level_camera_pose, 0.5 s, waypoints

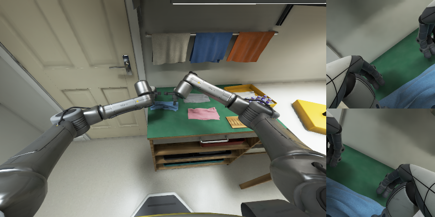R 82 530 600, -9 99 12, 12 -11 99, 44, tips 14 21 134, 25 81 135, 7 81 135, -11 82 131. L -63 531 614, 11 99 11, -8 12 -99, 44, tips 13 -20 135, 25 -80 135, 7 -81 135, -11 -82 131. Base. Head -4 45. Camera 564, 0 72 70, 100 0 0
R520633400491599512512489599044t500500500i500500500m500500500r500500500 L484633404511599511492512401044t500500500i500500500m500500500r500500500 B500500500 E500500

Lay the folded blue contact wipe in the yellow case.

R521633401490599508512493599044m500499500 L485633405511599506491507401043t500499499m500500501r500501500 B500501500
